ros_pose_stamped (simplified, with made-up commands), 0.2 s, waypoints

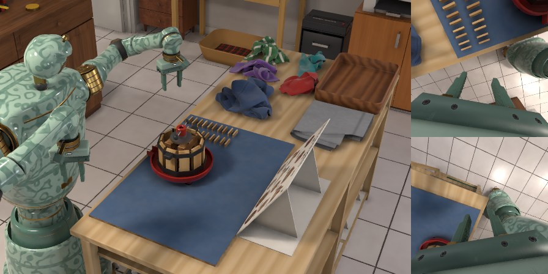R 372 -181 242, 0 0 -100, -83 -56 0, 40. L 296 530 185, -2 1 -100, -54 -84 0, 56. Base. Camera 1311 -1154 1297, -37 73 -57, 89 46 1
right_pose: {position: {x: 0.3722, y: -0.1811, z: 0.2420}, orientation: {x: 0.883, y: -0.470, z: 0.001, w: 0.001}}
right_gripper: {position: 0.0396}
left_pose: {position: {x: 0.2962, y: 0.5302, z: 0.1849}, orientation: {x: -0.960, y: 0.280, z: 0.009, w: 0.002}}
left_gripper: {position: 0.0560}
base: {forward: 0.0000, left: 0.0000, turn_left: 0.000}

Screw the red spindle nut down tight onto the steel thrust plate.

finished: true
